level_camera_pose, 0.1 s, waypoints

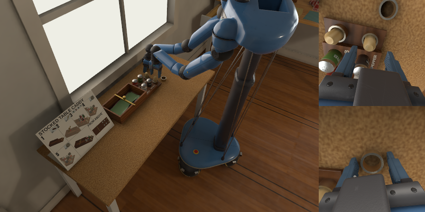R -105 1270 1601, -16 99 5, 31 0 95, 63. L -18 1180 1421, 0 100 0, 84 0 -54, 62. Base. Camera 2050, 1 74 67, 100 -1 0
R474817650484599505531500595063 L495795605500600500584500446062 B500500500

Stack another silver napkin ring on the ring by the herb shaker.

R474818650484599506531500595063 L499792599500600500584500445062
